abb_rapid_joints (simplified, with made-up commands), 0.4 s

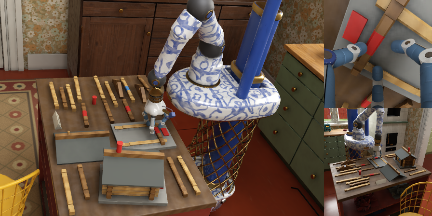R joints -44 41 -22 136 54 21 -27, 310 124 49, -12 -1 -99, 99 1 -12, 43, tips 0 -27 146, 27 15 147, -27 15 148. Torso joints 545. Base. Camera 876 1330 1077, -36 -74 -57, -93 32 17
MoveAbsJ [-44.4,40.9,-21.6,135.5,54.4,20.6,-27.5], v10, fine, tool0;
g_MoveTo 42.6;
Set_thumb [0.0,-26.7,146.2];
Set_index [26.8,14.5,147.4];
Set_middle [-26.9,14.6,147.6];
Set_torso [544.9];
Set_base [0.0,0.0,0.0];

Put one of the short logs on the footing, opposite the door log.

MoveAbsJ [-34.6,41.0,-27.3,130.8,50.2,23.7,-36.1], v300, fine, tool0;
g_MoveTo 39.1;
Set_thumb [0.0,-27.3,146.2];
Set_index [24.2,14.0,146.3];
Set_middle [-24.3,14.0,146.5];
Set_base [0.1,-0.1,0.0];
